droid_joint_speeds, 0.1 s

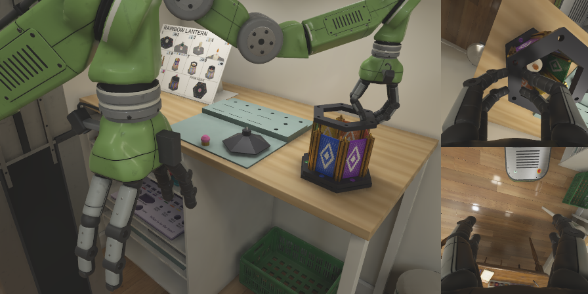R joints -11 -52 90 80 105 165 26, 363 -140 225, 0 0 -100, 0 100 0, 126, tips 18 -74 147, 18 74 147, -18 74 147, -18 -74 147. L joints 32 45 2 62 126 139 108, 560 500 176, -1 0 -100, -97 -23 1, 17, tips 18 17 145, 18 -16 145, -18 -16 145, -18 17 145. Torso joints 842. Base. Camera 586 -384 501, -40 79 -46, 89 45 1

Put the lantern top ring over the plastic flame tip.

[0.00, 0.01, 0.00, -0.01, 0.00, 0.00, 0.00, 0.00, 0.000, 0.000, 0.000, 0.000, 0.000, 0.000, 0.000, 0.000, 0.000, 0.000, 0.000, 0.000, -0.01, 0.03, -0.03, -0.04, 0.05, -0.07, 0.05, 0.98, 0.000, 0.000, 0.000, 0.000, 0.000, 0.000, 0.000, 0.000, 0.000, 0.000, 0.000, 0.000, 0.000, 0.000, 0.000, 0.00]
